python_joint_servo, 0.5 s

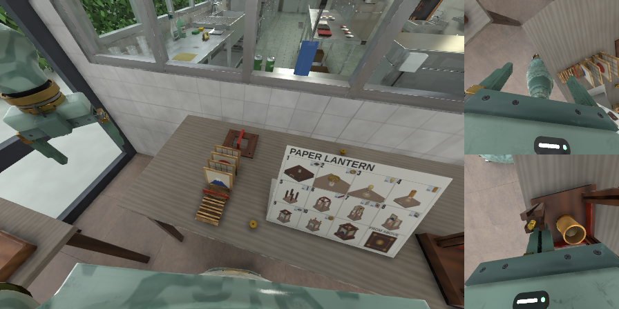R joints 87 116 -106 86 -101 85 -140, 152 -670 954, 1 15 -99, 99 -17 -1, 4. L joints 124 80 -105 124 -120 122 -143, 349 364 1137, 0 0 -100, 57 -82 0, 110. Torso joints 381. Base. Camera 128 6 1413, 64 5 -77, 8 -100 0
right.servo_j([1.522, 2.028, -1.852, 1.493, -1.759, 1.482, -2.444])
right.gripper.move(0.004)
left.servo_j([2.170, 1.395, -1.828, 2.169, -2.094, 2.136, -2.493])
left.gripper.move(0.110)
torso.move(0.381)
base.move(0.000, 0.000, 0.000)

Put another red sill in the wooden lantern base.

right.servo_j([1.653, 1.927, -2.177, 1.376, -1.624, 1.235, -2.416])
right.gripper.move(0.000)
left.servo_j([2.167, 1.396, -1.830, 2.171, -2.095, 2.133, -2.491])
torso.move(0.382)
